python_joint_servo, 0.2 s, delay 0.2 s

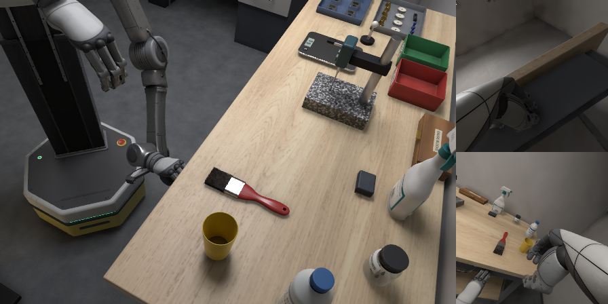R joints 98 19 -70 91 -124 71 -110, 553 231 1179, 12 13 -98, 86 48 17, 32, tips 15 27 134, 25 75 135, 6 75 135, -11 75 131. L joints 10 21 -34 48 -100 -71 144, 623 380 775, 78 50 -38, -31 -21 -93, 0, tips 17 -44 134, 25 -55 135, 6 -52 134, -11 -52 130. Torso joints 816. Camera 1122 248 1618, -57 27 -78, 32 94 9
right.servo_j([1.712, 0.326, -1.215, 1.585, -2.160, 1.231, -1.914])
right.gripper.move(0.032)
right.move_thumb(0.015, 0.027, 0.134)
right.move_index(0.025, 0.075, 0.135)
right.move_middle(0.006, 0.075, 0.135)
right.move_ring(-0.011, 0.075, 0.131)
left.servo_j([0.182, 0.368, -0.589, 0.843, -1.748, -1.236, 2.516])
left.gripper.move(0.000)
left.move_thumb(0.017, -0.044, 0.134)
left.move_index(0.025, -0.055, 0.135)
left.move_middle(0.006, -0.052, 0.134)
left.move_ring(-0.011, -0.052, 0.130)
torso.move(0.816)

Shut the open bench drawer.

right.move_thumb(0.014, 0.027, 0.134)
left.servo_j([0.204, 0.376, -0.585, 0.810, -1.742, -1.224, 2.537])
left.move_thumb(0.018, -0.048, 0.133)
left.move_index(0.025, -0.053, 0.134)
left.move_middle(0.006, -0.054, 0.135)
left.move_ring(-0.011, -0.056, 0.131)
